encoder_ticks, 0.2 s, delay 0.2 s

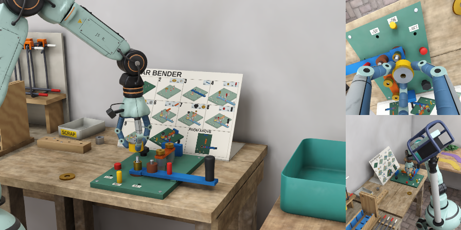R joints 37 11 110 8 50 -83, 337 -258 88, 0 -1 -100, 75 66 -1, 37, tips 0 -27 146, 22 13 146, -23 13 146. Torso joints 164. Base. Camera -929 -970 570, 88 41 -26, 42 -91 -2
2467,2177,3295,2140,2620,1102,37,0,-27,146,22,13,146,-23,13,146,164,0,0,2048

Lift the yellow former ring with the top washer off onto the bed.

2368,2250,3255,2126,2577,1409,22,0,-10,140,2,1,135,-1,1,135,164,0,0,2048
